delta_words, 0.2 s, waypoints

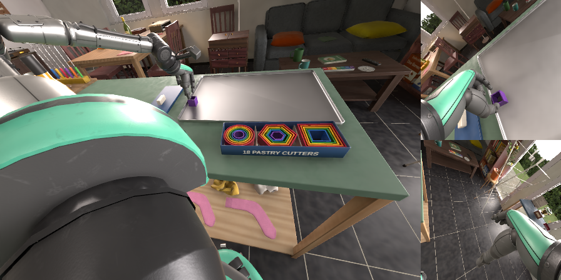R 468 -11 -87, 0 100 -1, 84 1 55, 96, tips 15 -12 123, 21 106 124, 4 106 125, -13 107 122, -28 104 102. L -124 296 585, 1 100 -1, -22 -1 -98, 22, tips 15 -21 124, 15 -73 125, 7 -43 74, -10 -40 66, -22 -39 59. Base. Head 57 40. Camera 354, -10 70 70, 99 14 0

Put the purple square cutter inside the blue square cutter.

R right 0 L down 12 near 3 cw 1 close 2t500497500i500502500m500500500r500500500l500500500 B500500500 E499500
